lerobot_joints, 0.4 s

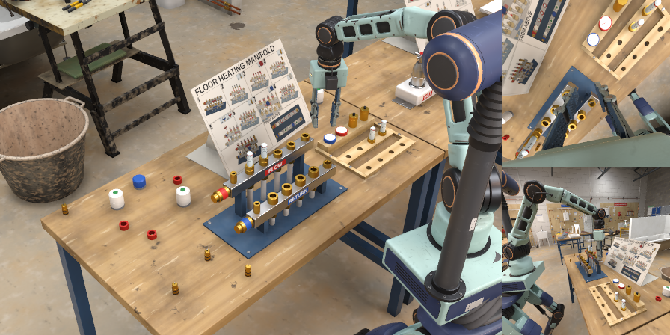R joints 21 32 39 89 -22 66 42, 554 55 194, 0 0 -100, -34 -94 0, 41. Torso joints 323. Base. Camera -743 958 1253, 70 -36 -62, -46 -89 0
{"j1.pos": 21.2, "j2.pos": 32.5, "j3.pos": 38.6, "j4.pos": 89.1, "j5.pos": -21.6, "j6.pos": 65.8, "j7.pos": 41.8, "grip.pos": 29, "t1.pos": 323.0, "forward.pos": 0.0, "left.pos": 0.0, "turn_left.pos": 0.0}

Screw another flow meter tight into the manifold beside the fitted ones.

{"j1.pos": 35.8, "j2.pos": 41.5, "j3.pos": 47.1, "j4.pos": 86.6, "j5.pos": -32.5, "j6.pos": 66.2, "j7.pos": -8.7, "grip.pos": 29, "t1.pos": 324.2, "forward.pos": 0.0, "left.pos": 0.0, "turn_left.pos": 0.0}
